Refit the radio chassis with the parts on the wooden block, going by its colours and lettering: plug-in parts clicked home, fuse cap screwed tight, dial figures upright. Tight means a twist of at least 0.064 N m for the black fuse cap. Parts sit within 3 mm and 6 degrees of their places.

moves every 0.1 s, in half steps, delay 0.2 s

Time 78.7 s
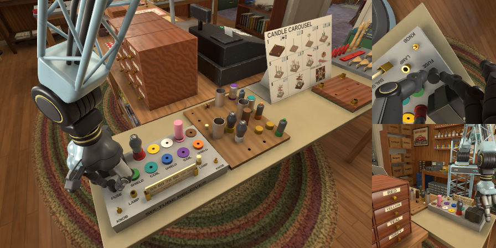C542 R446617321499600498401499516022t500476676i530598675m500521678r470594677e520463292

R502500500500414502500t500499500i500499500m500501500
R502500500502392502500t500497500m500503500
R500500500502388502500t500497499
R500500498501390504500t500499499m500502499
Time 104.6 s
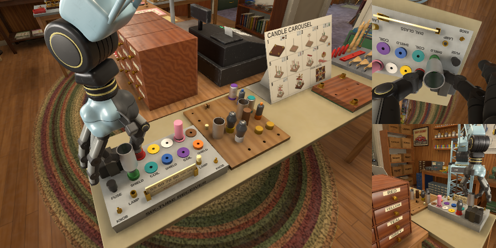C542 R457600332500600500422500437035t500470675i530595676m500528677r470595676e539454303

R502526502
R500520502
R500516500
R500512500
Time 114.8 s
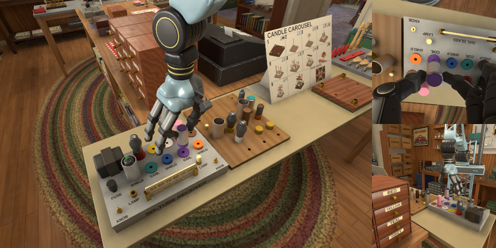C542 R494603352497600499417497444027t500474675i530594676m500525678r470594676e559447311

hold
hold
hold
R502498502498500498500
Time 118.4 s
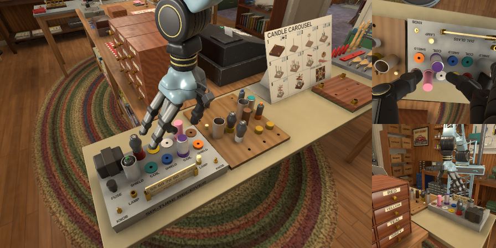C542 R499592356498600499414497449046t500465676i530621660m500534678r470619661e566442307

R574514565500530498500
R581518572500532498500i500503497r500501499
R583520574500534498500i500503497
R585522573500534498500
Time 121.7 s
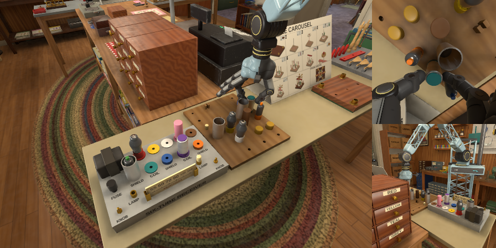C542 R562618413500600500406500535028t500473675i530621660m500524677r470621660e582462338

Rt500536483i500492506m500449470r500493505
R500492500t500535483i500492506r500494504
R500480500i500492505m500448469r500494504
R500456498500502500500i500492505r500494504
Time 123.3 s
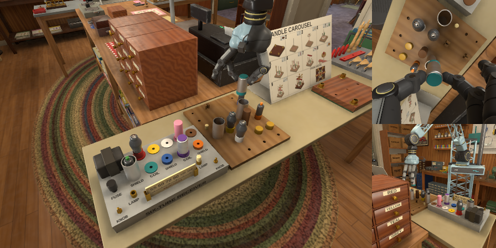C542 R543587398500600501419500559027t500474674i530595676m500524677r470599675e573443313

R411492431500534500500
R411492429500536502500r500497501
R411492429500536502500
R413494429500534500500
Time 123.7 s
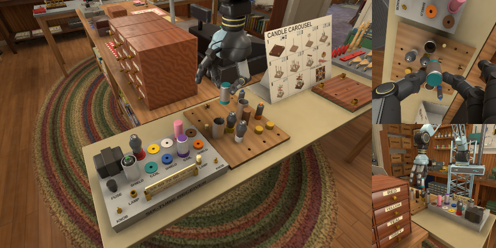C542 R523585382501600501439499579027t500474674i530595676m500524677r470596676e564441304

R413494431500534500500
R411494431500534502500
R411492429500536502500
R411496429500536500500
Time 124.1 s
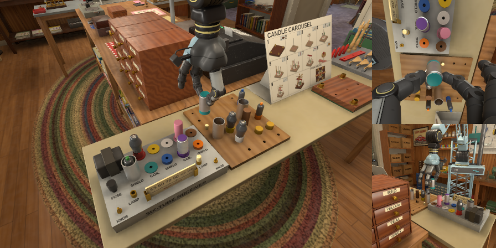C542 R505584368501600502460499592027t500474674i530595676m500524677r470595676e556440295

R411502429500536500500
R413510431500534502500
R416518433500534502500
R418532434500532502500
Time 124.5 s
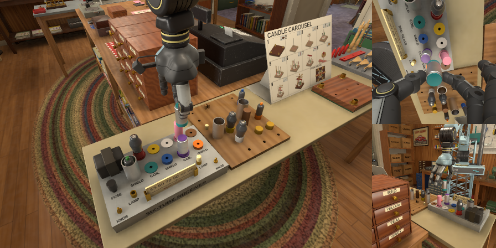C542 R487584353501600502484498599027t500474674i530595676m500524677r470595676e547441287

R423550439502530502500
R440566452502524502500
R459574467500516500500
R478570482498510502500
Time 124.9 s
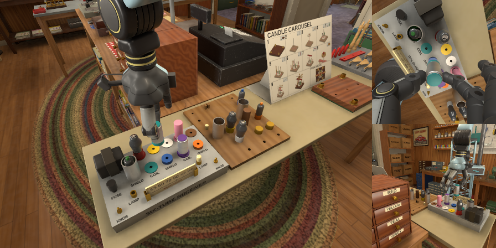C542 R472594341501600503505497600027t500474674i530594676m500524677r470595676e535447282

R490554492
R498530498500500502500
R500510500
hold
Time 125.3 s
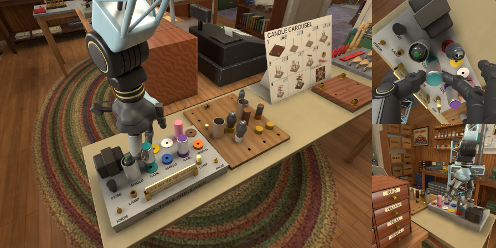C542 R469605339501600502510498599027t500474674i530594676m500524677r470595676e528452284

hold
hold
R502500498500500498500
hold
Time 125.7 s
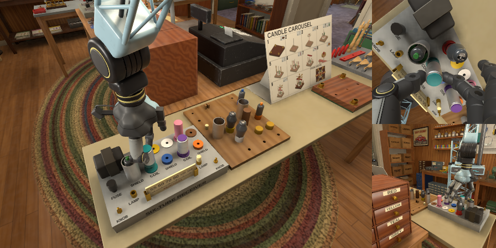C542 R469605339500600503510497600027t500474674i530594676m500524677r470595676e528452284

R502508498498502498500
R500516500
R500520500
R500516500
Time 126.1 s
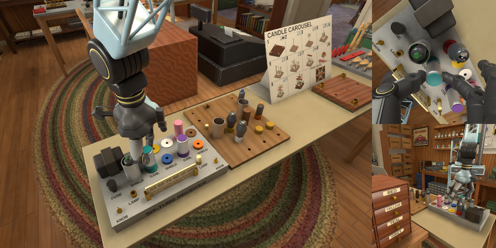C542 R470607339502600501510499599027t500474674i530594676m500524677r470595676e527453284

R502514500
R502516502
R500520500
R500524500
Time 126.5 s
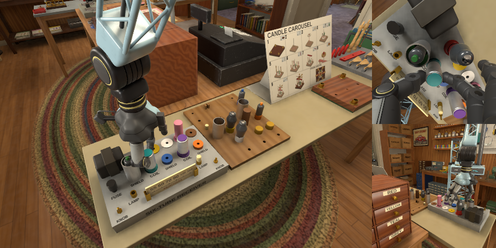C542 R470609338501600501510498599027t500474674i530594676m500524677r470595676e526455285

R500524502
R500522502
R502512502
R502500502
R500500502
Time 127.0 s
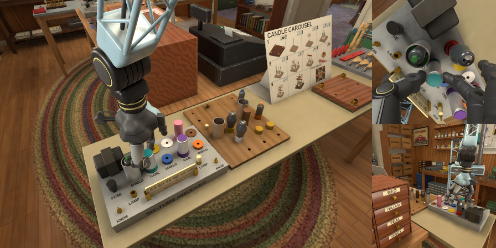C542 R469610338501600502510498599027t500475674i530594676m500525676r470595676e526455285

R500500502
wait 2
Rt500518493m500471488
R500498500t500501500m500499500
Rt500499500m500500501
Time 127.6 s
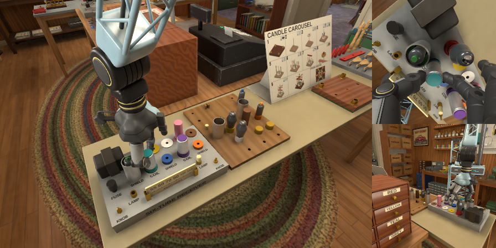C542 R469609338502600502510498599027t500474674i530594676m500524677r470595676e526455285

R500498500
Rt500500499m500500499
R500496500m500500499
R502486500t500496499i500502499m500504499r500502499
R502470502t500493500i500516492m500507500r500515492
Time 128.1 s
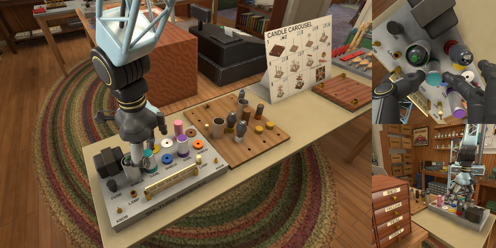C542 R469609338502600501510498599033t500471674i530595676m500527677r470595676e526454285

R505444503t500492501i500517491r500517491
R507426507500498500500t500498502i500526482m500500501r500526483
R517428515500496500500t500502501m500497501
R528444529500496500500
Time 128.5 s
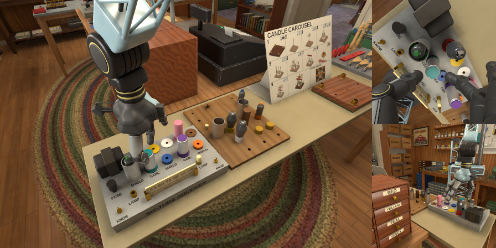C542 R471597339501600502510498600044t500465675i530617663m500532678r470618663e531449282

R544472547500494498500t500500501m500499500
R556492558500492498500t500506499i500498501m500490498r500499500
R565506565498490500500t500501500i500500499m500499500r500501499
R570508568498490500500t500503499i500501500m500497499r500501499
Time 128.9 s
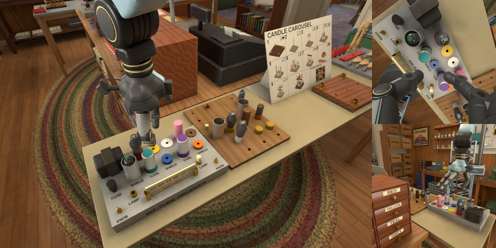C542 R478592347502600502506498600038t500467676i530624658m500528678r470624658e538446284

R575510573500490500500t500500501m500504501
R577512575500490500500
R580512578500490500500
R581510580500488500500
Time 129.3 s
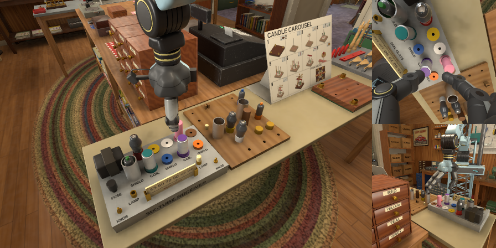C542 R493594362501600501498499600035t500469676i530624657m500528678r470625657e544446294

R579508581500488500500
R580510578500490500500
R580510578500490500500
R580510576500488500500
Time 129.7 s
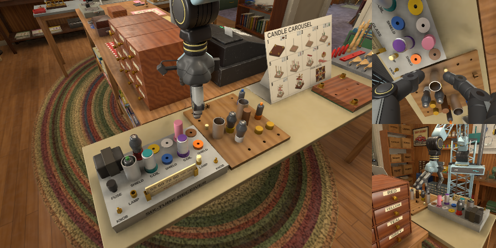C542 R511596380501600500489500599036t500469676i530624657m500529678r470625657e550448304

R578510577500488500500
R580510578500490500500
R581510580502490500500
R580510578502488500500
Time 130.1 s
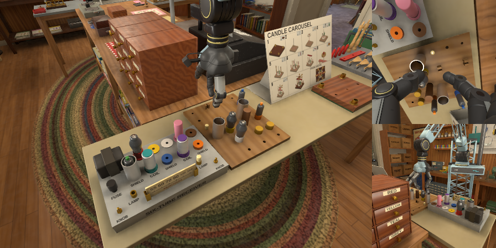C542 R527598396500600500481500598036t500469676i530624657m500529678r470625657e557451315

R578510577500488500500
R580510576500490500500
R580512578500490500500
R577512575500490500500
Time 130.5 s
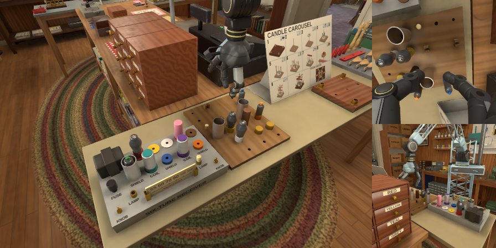C542 R541600410500600500474500597036t500469676i530624657m500529678r470625657e565455326

R563520563500490500500
R548528548502492500500
R526532528
R512528510
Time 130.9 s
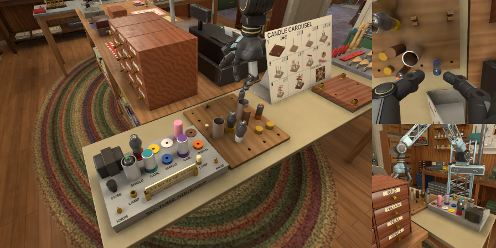C542 R555605424500600499467501594036t500469676i530624657m500529678r470625657e571462335

R503516504
R500506500
hold
hold
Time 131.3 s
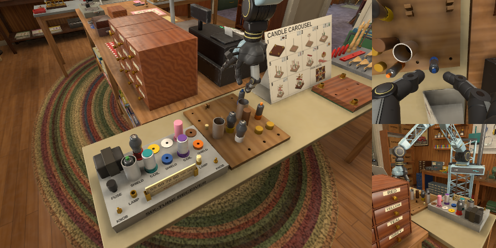C542 R556608425500600500467500594036t500469676i530624657m500529678r470625657e572464338

hold
R500516500
R498534500
R498546500
R498544500t500503500m500498500
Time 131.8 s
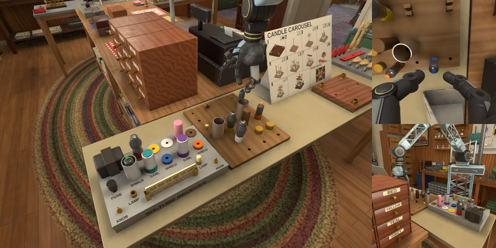C542 R555611425500600500467500595036t500469676i530624657m500529678r470625657e571466339

R500534498t500506500m500495500
R500522500t500509500m500492500
R500508500m500490500
Rt500506500m500495500
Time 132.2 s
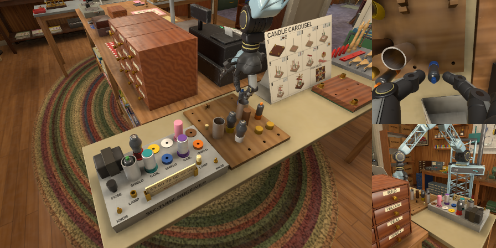C542 R555618425500600500467500595027t500474676i530624657m500524678r470625657e570470342

Rt500502499m500499499
Rt500515494i500497503m500479491r500496503
Rt500527487i500493506m500460479r500493506
Rt500535481i500493506m500449468r500493506
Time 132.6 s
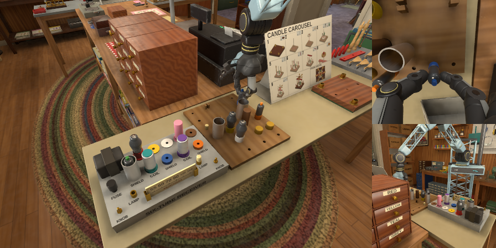C542 R555618425500600500467500595021t500477676i530624657m500522678r470624657e570470342

Rt500535481i500492506m500449467r500492506
R500492500t500535481i500492506m500449466r500492506
R500480500i500492506r500492506
R497454496i500492505m500448466r500492505
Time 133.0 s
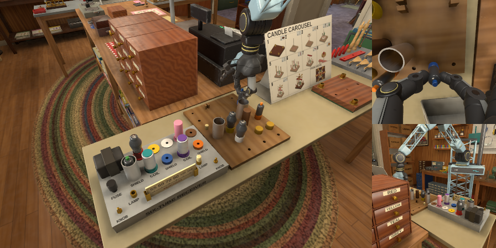C542 R555619425500600500467500595017t500480675i530616664m500520677r470615664e570470342

R495426493i500492505r500492505
R482408481i500492505r500492505
R469408465500498500500i500492505r500492505
R449424449
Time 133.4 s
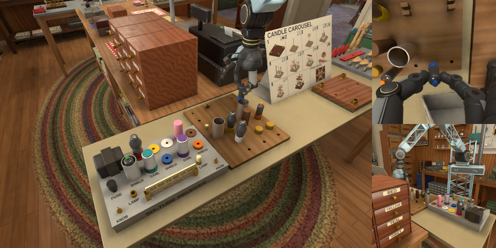C542 R554608424500600500467500594017t500480675i530606671m500520677r470606671e571462335

R436442433
R428462422500498500500
R423476419
R421482417500496500500
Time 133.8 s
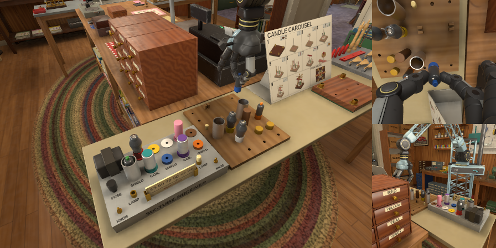C542 R544594412500600501466499594017t500480675i530599675m500520677r470599675e568452322

R421484417
R421484417498496500500
R421484417
R421484417500498500500
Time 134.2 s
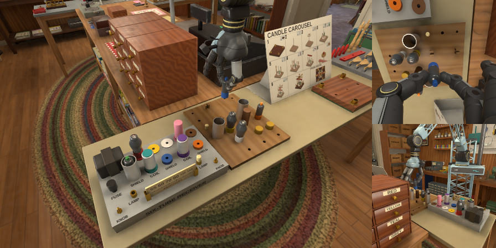C542 R528590396500600502464498593017t500480675i530599675m500520677r470599675e562446311

R421484417500498500500
R421484415500496502500
R423484417
R423484417500496500500
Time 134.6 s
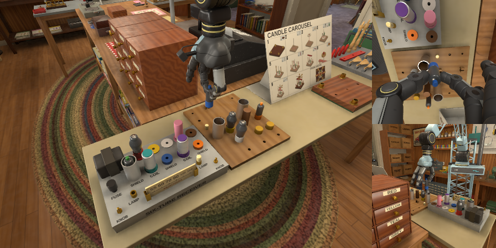C542 R510586377500600502462498593017t500480675i530599675m500520677r470599675e558442301

R421484417
R421492417500498500500
R426500421500498502500
R433518427
